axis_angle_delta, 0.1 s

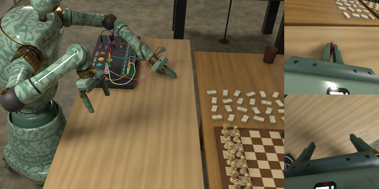R 489 -444 993, 32 -13 -94, -38 -92 -1, 110. L 805 93 775, 81 -31 -49, -35 -94 0, 10. Base. Camera 717 -1503 1840, -4 80 -60, 100 6 1

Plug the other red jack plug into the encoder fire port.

right position: 0.0 0.0 0.0
left position: 0.0 0.1 1.3; rotation: 0.12 0.82 0.55 0.9; gripper: 0.0
base: 0.0 0.0 0.0
